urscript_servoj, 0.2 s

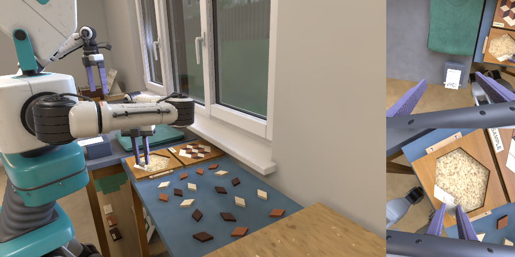R joints 83 16 -91 105 -97 90 48, 377 -12 54, -1 -1 -100, 64 -77 0, 28. L joints 126 63 -96 99 -68 113 -140, 400 347 316, 0 0 -100, 0 -100 0, 128. Torso joints 334. Base. Camera -97 -848 505, 64 69 -33, 72 -69 -6
servoj([1.4414, 0.2870, -1.5797, 1.8245, -1.6924, 1.5642, 0.8413]) # right
rq_move(200) # right
servoj([2.2064, 1.0996, -1.6745, 1.7364, -1.1938, 1.9746, -2.4426]) # left
rq_move(0) # left
set_torso([0.334])
set_base([0.000, 0.000, 0.0000])

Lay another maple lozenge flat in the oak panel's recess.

servoj([1.4406, 0.1582, -1.5798, 1.6769, -1.7027, 1.5546, 0.7969]) # right
rq_move(255) # right
servoj([2.2061, 1.0997, -1.6745, 1.7362, -1.1930, 1.9742, -2.4427]) # left
set_base([0.000, 0.000, 0.0002])
